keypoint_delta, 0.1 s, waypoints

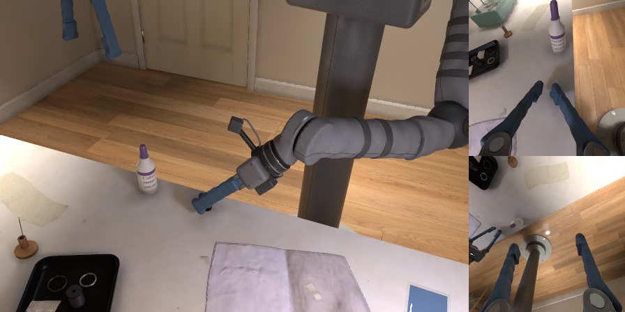R -278 320 803, 0 100 0, -78 0 63, 124. L -52 580 628, -75 66 3, 34 35 87, 18. Camera 607, 1 59 80, 100 -1 0

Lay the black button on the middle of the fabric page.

R500500500 L511503528504503505500500497
